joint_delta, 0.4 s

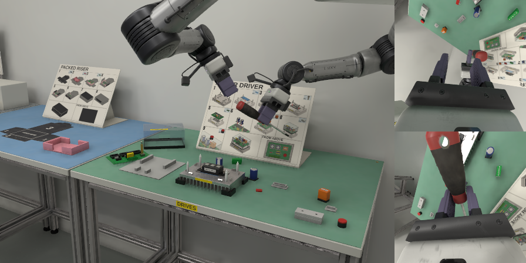R joints 31 27 -72 96 -128 51 -7, 397 0 1046, 6 56 -83, 91 -37 -18, 27. L joints 40 39 -63 101 85 -82 -64, 402 130 1148, -36 -42 -84, 88 -45 -15, 48. Torso joints 690. Base. Camera -543 782 1349, 83 -48 -28, -49 -87 1

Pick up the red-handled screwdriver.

R558442506406721472268491 L471503588411614566522500 B500500500
